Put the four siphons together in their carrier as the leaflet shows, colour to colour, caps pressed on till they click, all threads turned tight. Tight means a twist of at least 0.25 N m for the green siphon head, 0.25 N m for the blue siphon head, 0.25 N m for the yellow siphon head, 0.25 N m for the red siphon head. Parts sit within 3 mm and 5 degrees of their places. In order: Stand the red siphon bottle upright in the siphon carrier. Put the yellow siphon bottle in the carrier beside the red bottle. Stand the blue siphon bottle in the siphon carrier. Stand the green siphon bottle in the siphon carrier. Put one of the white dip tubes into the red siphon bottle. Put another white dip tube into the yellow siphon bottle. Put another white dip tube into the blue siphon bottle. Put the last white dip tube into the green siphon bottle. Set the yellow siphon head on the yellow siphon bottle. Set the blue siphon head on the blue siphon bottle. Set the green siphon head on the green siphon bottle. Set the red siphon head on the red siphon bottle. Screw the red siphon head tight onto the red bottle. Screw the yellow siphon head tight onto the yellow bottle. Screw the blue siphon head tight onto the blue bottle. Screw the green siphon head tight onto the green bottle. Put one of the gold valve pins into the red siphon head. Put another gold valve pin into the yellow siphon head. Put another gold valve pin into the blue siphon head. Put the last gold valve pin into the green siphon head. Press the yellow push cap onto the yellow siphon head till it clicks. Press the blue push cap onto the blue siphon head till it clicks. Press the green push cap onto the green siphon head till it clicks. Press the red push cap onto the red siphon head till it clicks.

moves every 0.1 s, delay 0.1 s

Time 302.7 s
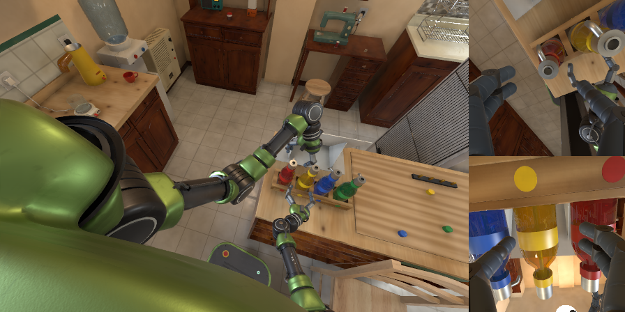C558 R580716333529520594404500529079t500451646i512548647m488548647e552657214 L565668355493599508565511425078t500548646i512453647m488453647e496636309

R514499522 L504487502506476506500
R508499521 L504488502505476506500
R505499517 L504489501505477506500
R503499513 L504491501504477507500
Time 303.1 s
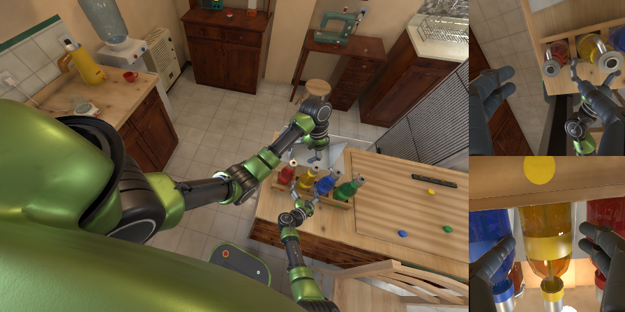C558 R585716340529520594404500529079t500451646i512548647m488548647e551657220 L567663356483598511581520445079t500549646i512452647m488453647e499635307

R502499507 L504495501504478507500
L504500501503480506500
L502510500502486504500
L500519500
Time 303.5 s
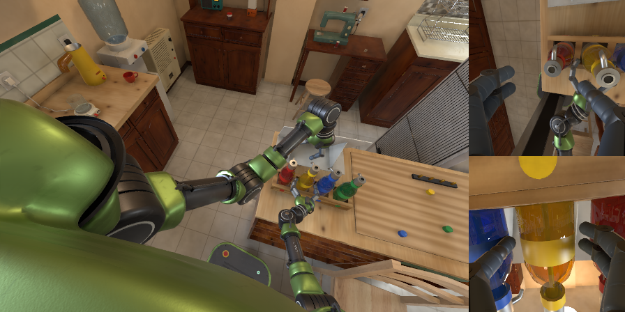C558 R586716343529520594404500530079t500451646i512548647m488548647e551657223 L568662356474596509590528467079t500549646i512452647m488453647e502633307

L499517499501497501500
hold
hold
hold
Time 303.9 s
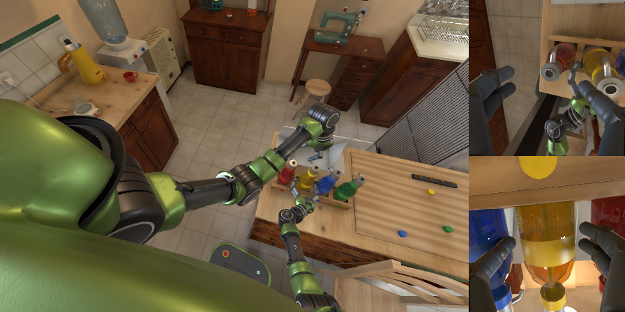C558 R586716343529520594404500530079t500451646i512548647m488548647e551657223 L568667356472595509591530471079t500549646i512452647m488453647e502634306

hold
hold
Rt500504500i500495500m500495500 L499510500
L500521500
Rt500504500i500495500m500495500 L500529501
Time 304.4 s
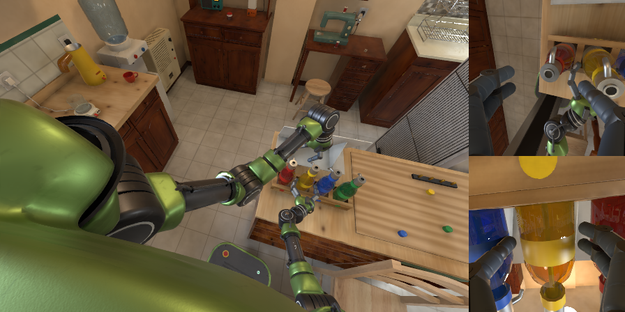C558 R586716343529520594404500530075t500453646i512545647m488546647e551657223 L568669357472595509591530471079t500549646i512452647m488453647e502634306

Rt500504500i500495500m500495500 L502529503
Rt500504500i500495500m500495500 L506522506
Rt500505500i500495500m500495500 L511513509500500499500
Rt500505500i500495500m500495500 L520505510
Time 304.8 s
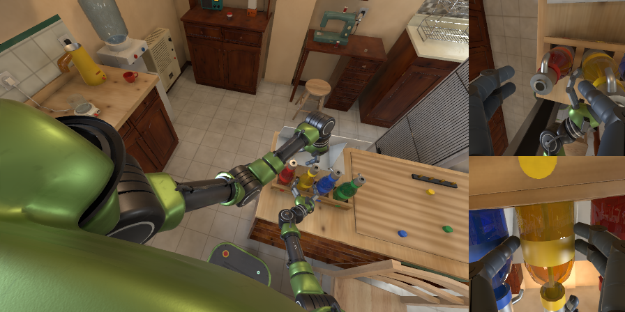C558 R586716343529520594404500530065t500458646i512540647m488541647e551657223 L570678358471595509591530471079t500549646i512452647m488453647e501634306

Rt500505500i500495500m500501500 L527502508
Rt500505499m500496500 L532500501
Rt500517496i500488498m500487498 L532500492
Rt500527493i500478496m500478496 L528500482
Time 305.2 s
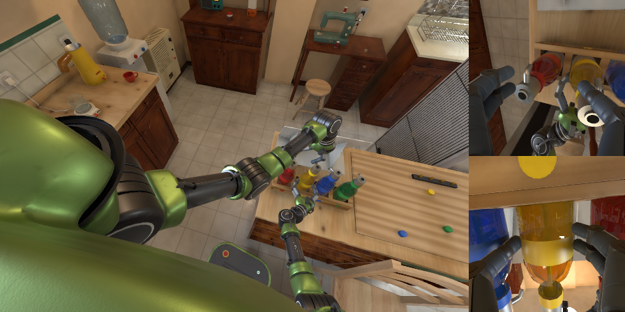C558 R586716342529520594405500530060t500461646i512538647m488539647e551657223 L578679360472596509591529471078t500548646i512452647m488453647e507628309

Rt500530491i500475494m500477495 L522500475t500502500
Rt500530491i500472493m500474494 L513499469
L504499466t500503500
L493500466
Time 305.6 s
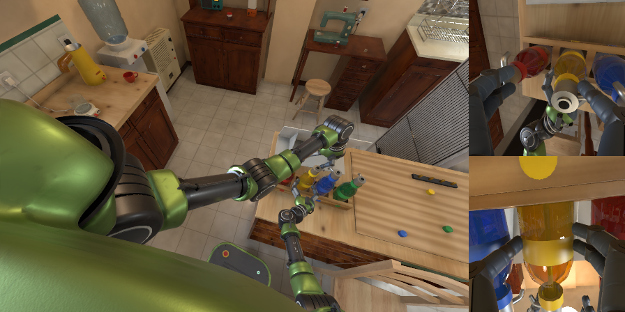C558 R586716342529520594405500530056t500464645i512537647m488538646e551657223 L585679353472596509591529471078t500548646i512452647m488453647e512625307

L484500469
L475500475
L468500483
L465500494
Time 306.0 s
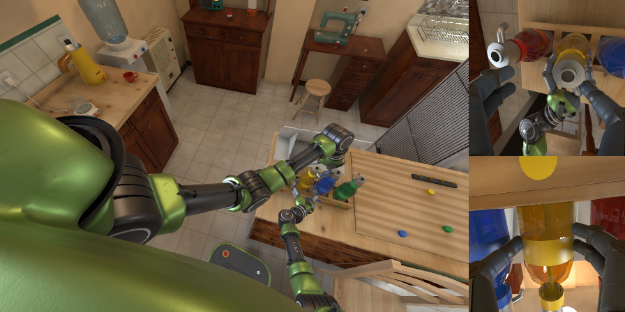C558 R586716342529520594404500530056t500464644i512537647m488538646e551657223 L581679344473596509591529471082t500551646i512452647m488453647e507633301

L465500504t500498500
L468500514
L474500522t500497500
L483500529
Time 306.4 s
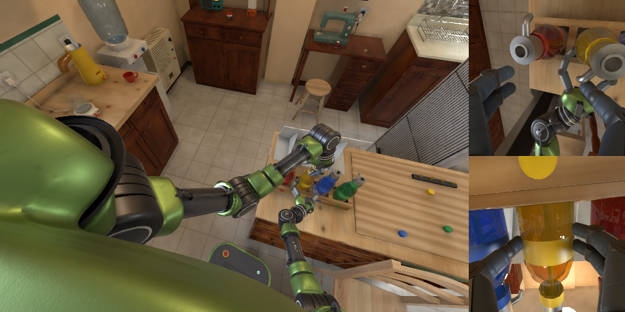C558 R586716343529520594404501529056t500464645i512537647m488538647e551657224 L570679345473596509591529471082t500551645i512452647m488453647e499639299

L492500533t500497500
L503499533
L513499530t500498500
L522499524
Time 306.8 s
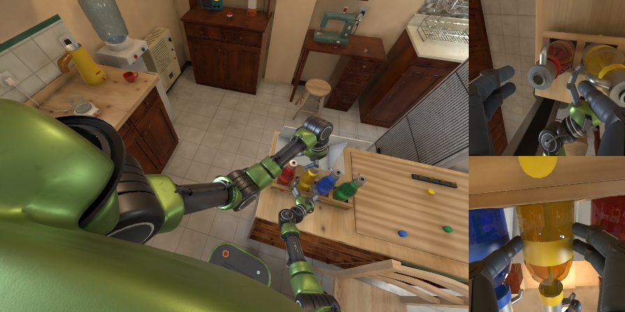C558 R586716343529520594405500530056t500464645i512537646m488538647e551657224 L569679355472596509591529471079t500548645i512452647m488453647e499637303

L528499516
L532499506
L533499496t500501500
L530500486t500502500
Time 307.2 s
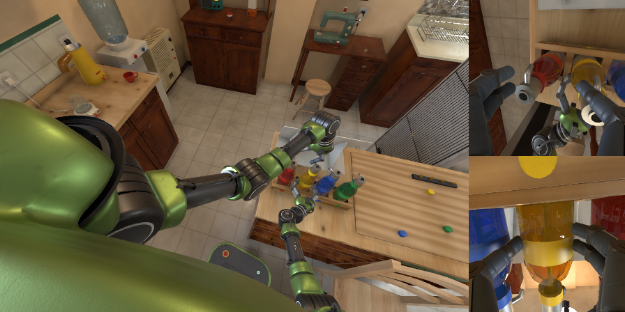C558 R586716343529520594405500530056t500464645i512537646m488537647e551657223 L577679360472596509591530471077t500547645i512452647m488453647e507629309

L525500477t500503500
L516500470
L507500466t500504500
L496500465
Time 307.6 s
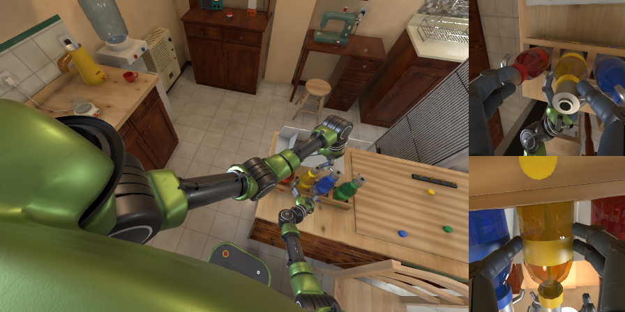C558 R586716342529520594405500530056t500464645i512537646m488538646e551657223 L585679354472596509591529471078t500547646i512452647m488453647e512625308

L487500468t500503500
L477500473t500502500
L470500481
L466500491
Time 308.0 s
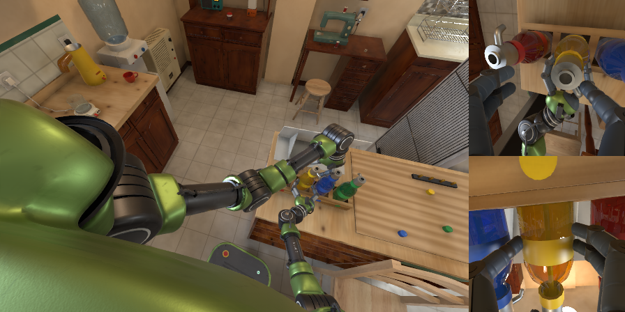C558 R586716342529520594404500530056t500464644i512537646m488538646e551657223 L581680344472596509591529471082t500551645i512452647m488453647e508632301

L465500500t500499500
L467500511t500498500
L471500520t500497500
L480500527t500496500
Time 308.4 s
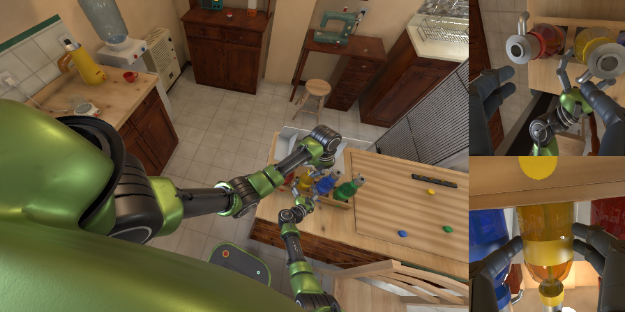C558 R586716343529520594404501529056t500464644i512537646m488538647e551657224 L571680344473596509591529471082t500552645i512452647m488453647e500639298

L488500531
L500499533t500497500
L510499532
L519499526
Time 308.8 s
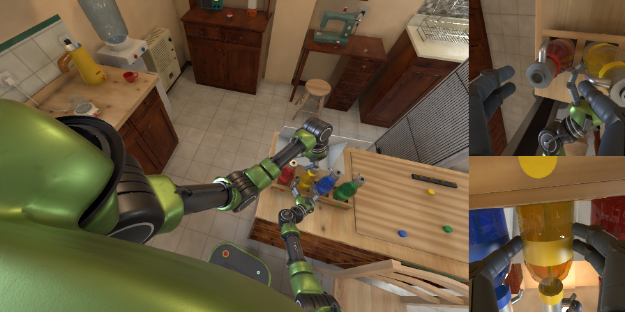C558 R586716343529520594404500530056t500464645i512537646m488537647e551657224 L568680354472596509591529471079t500548645i512452647m488453647e499638303

L526499519
L531499509
L533499500
L531499489t500501500
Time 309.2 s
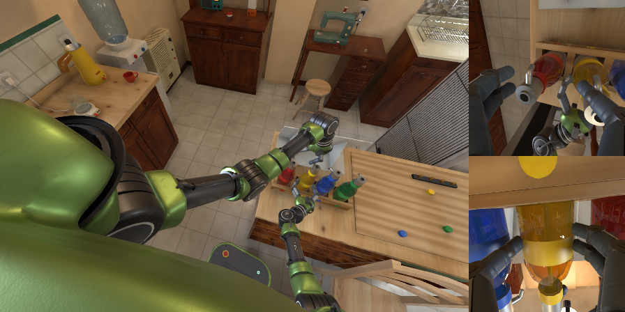C558 R586716343529520594405500530056t500464645i512537646m488537647e551657223 L577680360472596509591530471077t500547645i512452647m488453647e506629309

L527499480t500502500
L519500472t500503500
L511500467
L500500465t500504500
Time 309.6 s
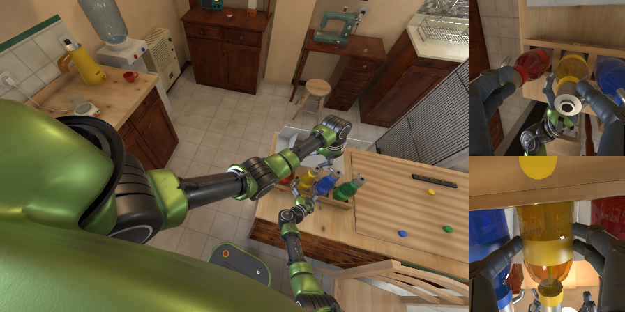C558 R586716342529520594405500530056t500464645i512537646m488537646e551657223 L585680355472596509591529471077t500547645i512452647m488453647e512625308

L490500466
L480500471t500503500
L472500478
L467500488
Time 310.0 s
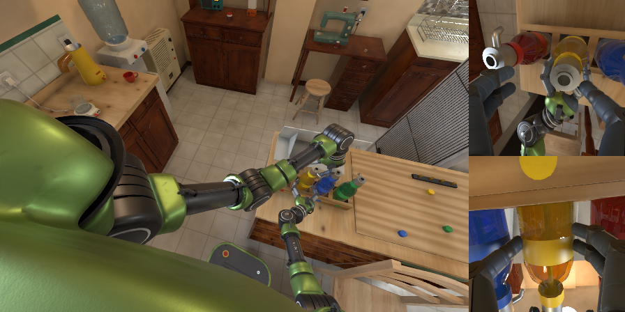C558 R586716342529520594404500530056t500464644i512537646m488538646e551657223 L582680345473596509591529471082t500551645i512452647m488453647e508631302

L465500497t500499500
L466500508
L469500517t500497501
L477500525
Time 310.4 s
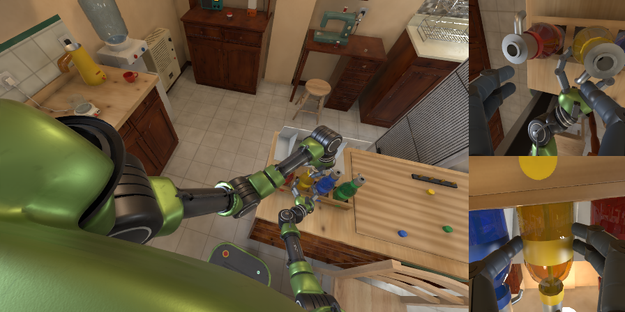C558 R586716343529520594404500529056t500464644i512537646m488538647e551657223 L572680344473596509591529471083t500552645i512452647m488453647e500639298

L485500530t500496500
L496499531
L503499530
L509499523
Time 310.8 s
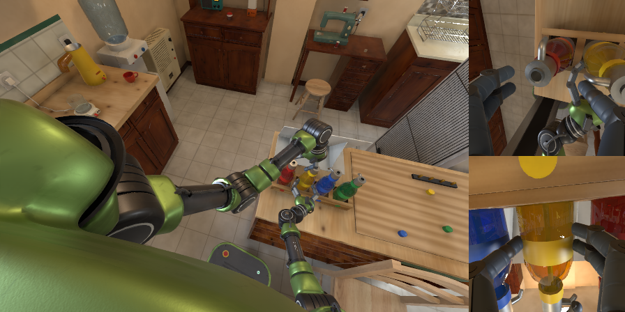C558 R586716343529520594404500530056t500464645i512537646m488537647e551657224 L568681353472596509591529471079t500548646i512452647m488453647e498638302

L511499517
L509499509
hold
Lt500501500
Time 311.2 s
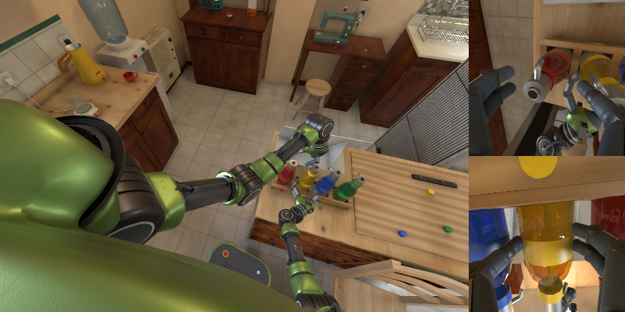C558 R586716343529520594405500530056t500464645i512537646m488537647e551657223 L571681359472596509591529471078t500547645i512452647m488453647e502634307

hold
Lt500502500
hold
L501494499t500492500i500508500m500508500
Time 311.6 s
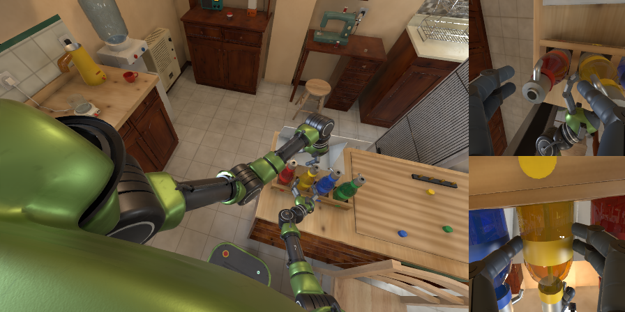C558 R586716343529520594404500530056t500464645i512537646m488537647e551657223 L571681359472596509591529471078t500548646i512452647m488453647e502633307

L503485498t500488500i500512500m500512500
L510478494500500498500t500489500i500512500m500512500
L518477488498500495500t500496500i500503500m500503500
L526482483497500491500t500486497i500510498m500510498
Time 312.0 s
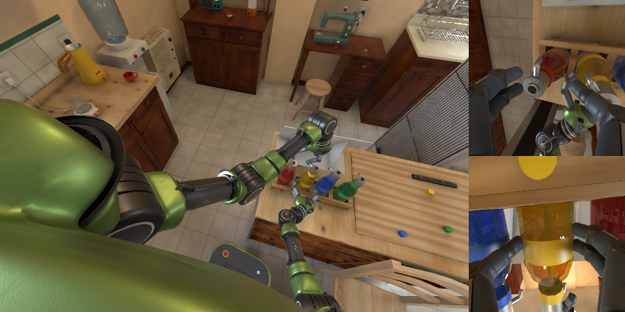C558 R586716342529520594404500530056t500464645i512537646m488537647e551657223 L573676358473596509591528471057t500537646i512463647m488464647e503632307

L531492479496500488500t500496499i500503499m500503499
L533502478496500486500t500487497i500511498m500511498
Rt500529493 L534510478495500486500t500505501i500498501m500498501
L528519482496500488500
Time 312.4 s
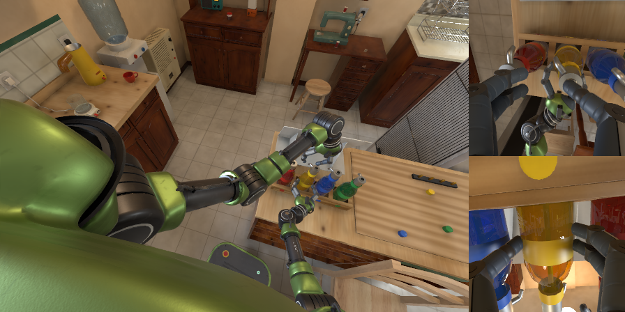C558 R586716343529520594404500529056t500464645i512537646m488537647e551657223 L584674352486599505594515470039t500527644i512471645m488471645e505632306

L517528488t500508502
L507534494
L502532497
L500527499
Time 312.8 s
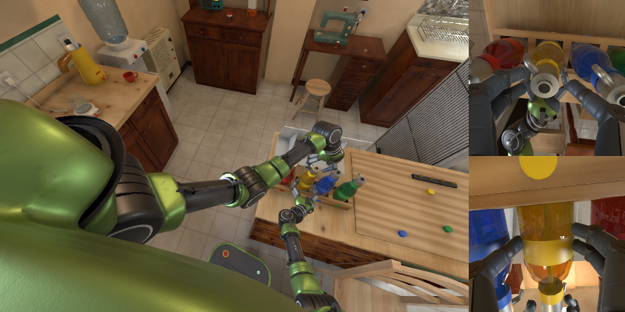C558 R586716343529520594404500530056t500464645i512537646m488537647e551657223 L590683348494600502595507470051t500535646i512466647m488467647e505633304

L499520499500500499500
L499514499
hold
hold
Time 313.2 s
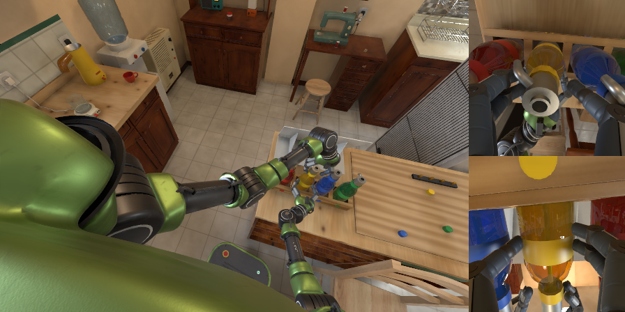C558 R586716342529520594404500529056t500464645i512537646m488537647e551657223 L590690348494600502595506469051t500535646i512466647m488467647e505633304

hold
hold
Lt500496500i500504500m500504500
Lt500495500i500505500m500505500
Lt500495500i500505500m500505500
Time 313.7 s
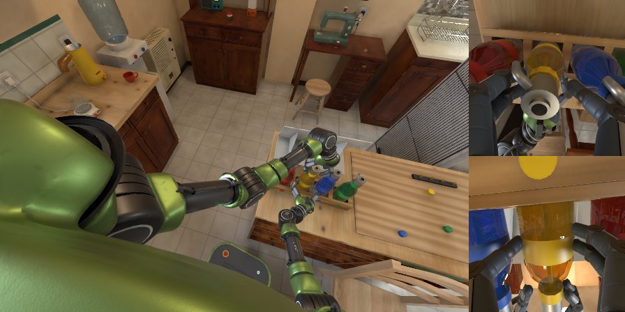C558 R586716343529520594404500529056t500464645i512537646m488537647e551657223 L590691348494600502595506469048t500533646i512468647m488468647e504633304

Lt500495500i500505500m500501500
Lt500495500i500505500
Lt500495500i500505500
Lt500495500i500500499
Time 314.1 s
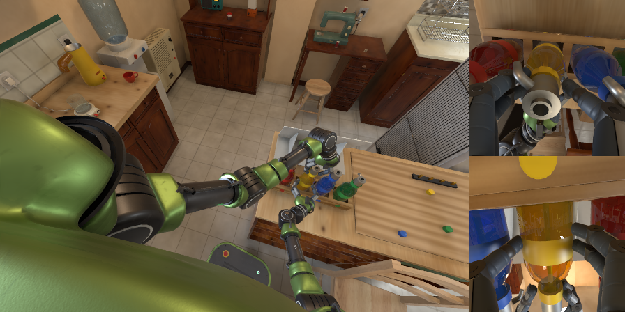C558 R586716343529520594404500530056t500464645i512537646m488537647e551657223 L590691348494600502595506469039t500527646i512473647m488470647e504633304

Lt500495500
Lt500499500i500502500m500501500
Lt500489496i500512498m500510498
Lt500479491i500521494m500519495
Lt500472486i500526491m500524492
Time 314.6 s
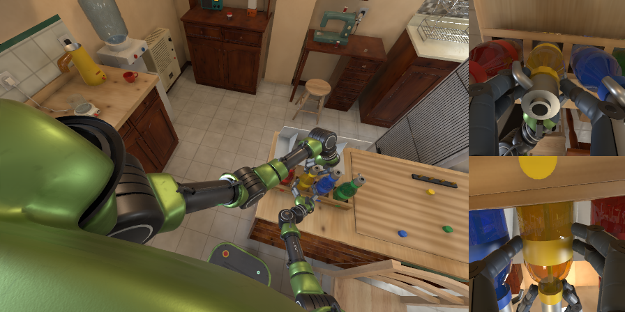C558 R586716343529520594404500530056t500464645i512537646m488537647e551657223 L590691348494600502595506469033t500523645i512473647m488471647e504633304

L499499499500501500500t500473487
L499498499500507499500m500524492
L499498499500513499500i500526491
L499498499500519499500
L499498499500521500500
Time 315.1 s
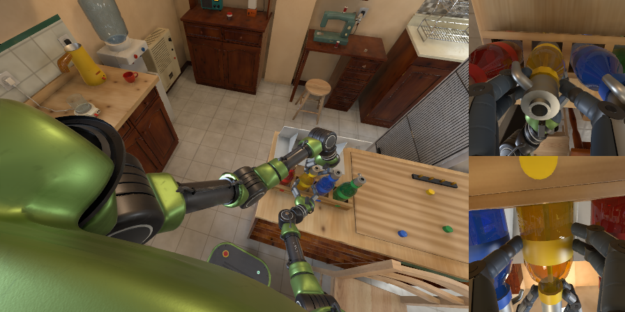C558 R586716342529520594404500530056t500464645i512537646m488537647e551657223 L590691348495600502593506464031t500521644i512474646m488472646e505633304

L499498499500522500500
L498498499500522500500
L498498499500522500500
L498498499500522499500
